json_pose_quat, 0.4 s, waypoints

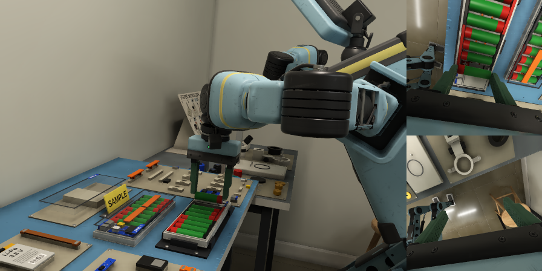R 305 -546 205, 0 0 -100, 0 -100 0, 110. L 377 372 60, 0 0 -100, 99 14 0, 64. Base. Camera 80 1152 341, 38 -91 -18, -91 -40 9
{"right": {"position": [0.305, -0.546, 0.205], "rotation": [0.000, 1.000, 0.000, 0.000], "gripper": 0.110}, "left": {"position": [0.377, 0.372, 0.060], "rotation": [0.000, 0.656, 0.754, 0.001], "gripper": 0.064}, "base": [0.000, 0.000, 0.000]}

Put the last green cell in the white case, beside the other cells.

{"left": {"position": [0.377, 0.371, 0.057], "rotation": [0.000, 0.656, 0.755, 0.002], "gripper": 0.059}}
